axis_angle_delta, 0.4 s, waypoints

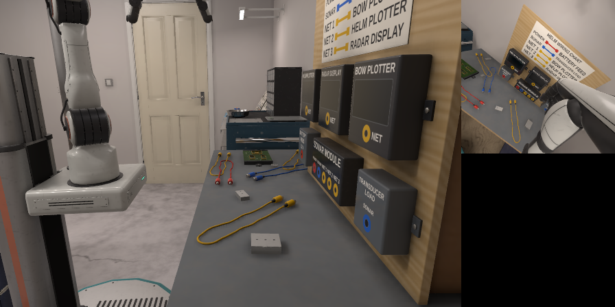R 360 -276 1319, 1 -1 -100, 100 0 1, 97, tips 21 -16 175, 22 143 178, 9 63 111, -15 56 100, -31 53 91. Base. Camera 449 -959 1175, 5 97 -23, 100 -5 -1

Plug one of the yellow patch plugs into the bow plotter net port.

position: 2.4 0.8 -2.8; rotation: -0.99 0.01 0.16 6.7; gripper: 8.2; thumb: 0.0 1.2 0.1; index: 0.0 -1.0 0.0; middle: 0.0 0.0 -0.5; ring: 0.1 0.1 -0.7; little: 0.1 0.2 -0.6
